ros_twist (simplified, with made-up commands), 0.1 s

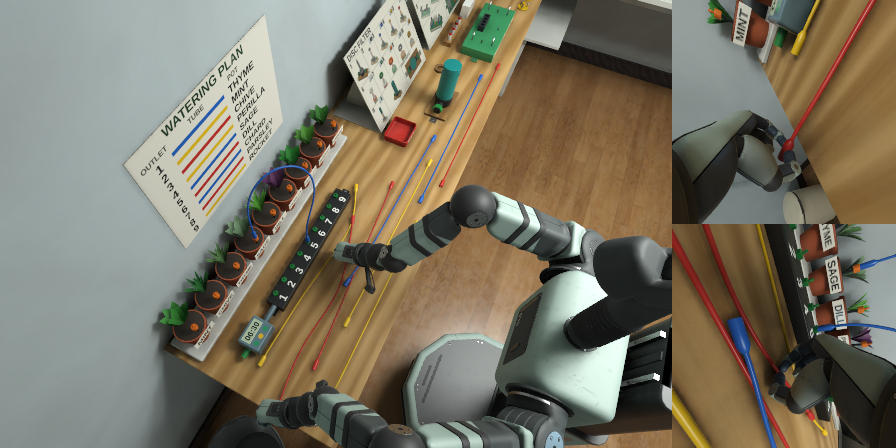R 588 -71 2, 6 -33 -94, 98 17 0, 0, tips 14 31 90, 16 45 91, 6 37 55, -8 35 49. L 553 406 7, -4 34 -94, -99 -14 -1, 2, tips 15 -28 90, 15 -48 91, 5 -37 53, -8 -36 48. Base. Camera 371 397 1151, 23 -42 -88, -89 -46 -1

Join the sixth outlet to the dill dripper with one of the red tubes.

right_twist: {linear: {x: 0.000, y: -0.021, z: 0.045}, angular: {x: 0.00, y: 0.00, z: 0.00}}
right_gripper: {position: 0.012}
right_thumb: {thumb_x: 0.000, thumb_y: -0.019, thumb_z: 0.001}
right_index: {index_x: 0.002, index_y: 0.017, index_z: 0.002}
right_middle: {middle_x: 0.000, middle_y: 0.017, middle_z: -0.002}
right_ring: {ring_x: 0.001, ring_y: -0.003, ring_z: 0.022}
left_twist: {linear: {x: 0.000, y: 0.000, z: 0.000}, angular: {x: 0.00, y: 0.00, z: 0.00}}
left_gripper: {position: 0.000}
left_thumb: {thumb_x: 0.000, thumb_y: 0.000, thumb_z: 0.000}
left_index: {index_x: 0.000, index_y: 0.000, index_z: 0.000}
left_middle: {middle_x: 0.000, middle_y: 0.000, middle_z: 0.000}
left_ring: {ring_x: 0.000, ring_y: 0.000, ring_z: 0.000}
cmd_vel: {linear: {x: 0.000, y: 0.000}, angular: {z: 0.00}}
